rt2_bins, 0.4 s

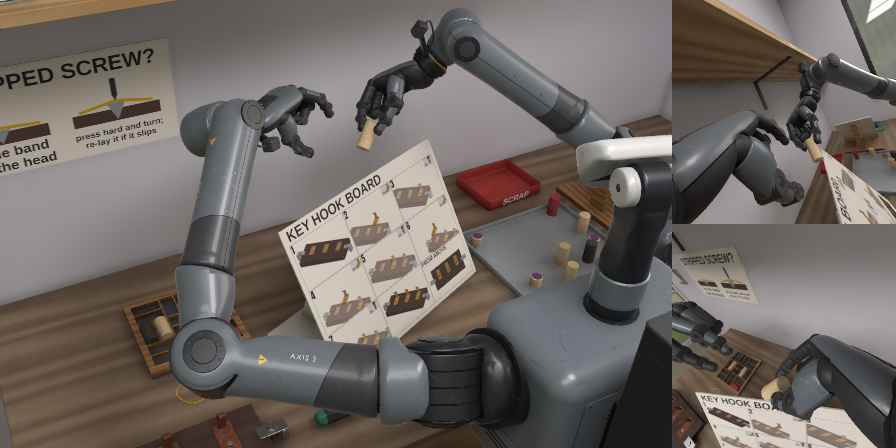R 614 41 1119, -40 59 -70, 92 27 -30, 9, tips 17 29 123, 25 63 125, 6 45 63, -14 43 56. L 598 160 1146, 11 -65 -75, -51 61 -60, 39, tips 17 -8 123, 27 -83 125, 6 -44 75, -13 -40 66. Base. Camera -441 627 1793, 72 -35 -60, -43 -90 1

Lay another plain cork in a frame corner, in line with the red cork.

0 130 150 122 132 136 119 255 128 128 128 128 128 128 128 128 128 128 128 128 131 109 122 121 129 132 153 128 128 128 128 128 128 128 128 128 128 128 128 128 128 128
